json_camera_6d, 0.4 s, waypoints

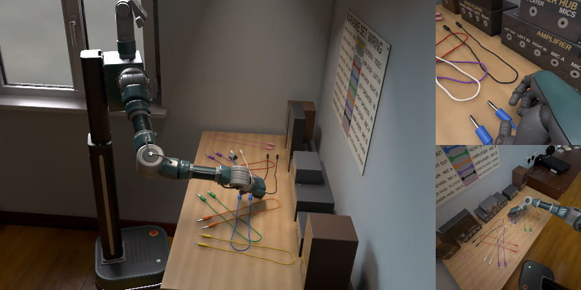R 130 195 1692, -20 55 81, 93 -15 33, 13, tips 17 27 107, 17 67 108, 6 43 75, -10 40 66, -22 39 60. Base. Camera 1767, 2 -89 -46
{"arm": {"position": [0.130, 0.195, 1.692], "rotation": [-0.308, -0.822, 0.479, 0.930, -0.154, 0.333], "gripper": 0.013, "thumb": [0.017, 0.027, 0.107], "index": [0.017, 0.067, 0.108], "middle": [0.006, 0.043, 0.075], "ring": [-0.010, 0.040, 0.066], "little": [-0.022, 0.039, 0.060]}, "base": [0.000, 0.000, 0.000]}

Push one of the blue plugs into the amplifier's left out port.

{"arm": {"position": [0.129, 0.199, 1.694], "rotation": [-0.306, -0.821, 0.482, 0.932, -0.154, 0.329], "gripper": 0.013, "thumb": [0.017, 0.026, 0.106], "index": [0.017, 0.067, 0.108], "middle": [0.006, 0.043, 0.074], "ring": [-0.010, 0.040, 0.066], "little": [-0.021, 0.039, 0.060]}, "base": [0.000, 0.000, 0.000]}
